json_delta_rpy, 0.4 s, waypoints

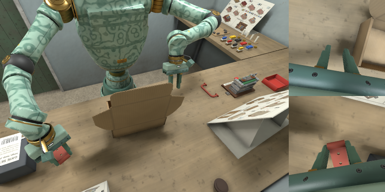R 598 -371 64, 17 8 -98, 43 -90 0, 40. L 479 164 127, 37 -5 -93, -7 -100 2, 30. Base. Camera 880 -206 624, -59 31 -74, 40 91 6

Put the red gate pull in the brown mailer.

{"right": {"position": {"x": -118.5, "y": 58.1, "z": 47.7}, "rotation": {"roll": -1.2, "pitch": 3.6, "yaw": -14.6}, "grip": 0.27}, "left": {"position": {"x": -12.3, "y": 145.4, "z": -13.8}, "rotation": {"roll": 0.5, "pitch": 5.5, "yaw": 4.3}, "grip": 0.30}, "base": {"forward": -0.1, "left": -0.1, "turn_left": 0.0}}
